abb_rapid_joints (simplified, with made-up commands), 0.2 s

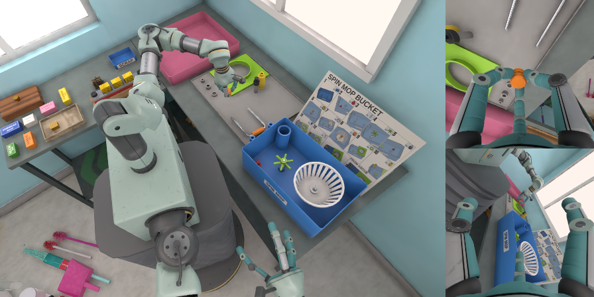R joints 78 100 -92 126 -26 75 125, 262 -250 291, -1 100 -7, 93 4 38, 142, tips 0 -82 147, 71 41 147, -71 41 147. L joints 113 81 -113 126 -127 104 -98, 373 417 146, 12 6 -99, -32 -94 -10, 20, tips 0 15 146, 16 -10 146, -17 -10 145. Torso joints 341. Base. Camera 161 -353 984, 10 50 -86, 95 -31 -8
T_ROB_R: MoveAbsJ [77.7,99.7,-91.6,126.0,-25.8,75.0,124.9], v10, fine, tool0;
T_ROB_R: g_MoveTo 142.1;
T_ROB_R: Set_thumb [0.0,-81.8,146.7];
T_ROB_R: Set_index [70.7,40.8,146.7];
T_ROB_R: Set_middle [-70.7,40.8,146.7];
T_ROB_L: MoveAbsJ [113.3,81.1,-112.6,125.7,-126.9,103.8,-97.5], v10, fine, tool0;
T_ROB_L: g_MoveTo 20.3;
T_ROB_L: Set_thumb [0.0,15.2,145.5];
T_ROB_L: Set_index [16.4,-9.9,145.6];
T_ROB_L: Set_middle [-17.2,-10.3,145.5];
Set_torso [340.9];
Set_base [0.0,0.0,0.0];

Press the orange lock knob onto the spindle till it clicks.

T_ROB_R: MoveAbsJ [77.9,99.8,-91.2,126.0,-25.8,75.0,125.4], v10, fine, tool0;
T_ROB_L: MoveAbsJ [119.9,74.8,-111.7,129.8,-124.8,107.0,-89.6], v300, fine, tool0;
T_ROB_L: Set_thumb [0.0,-13.2,126.6];
T_ROB_L: Set_index [-17.7,10.1,117.6];
T_ROB_L: Set_middle [18.0,10.1,117.1];
Set_torso [338.4];
Set_base [0.0,-0.1,0.0];
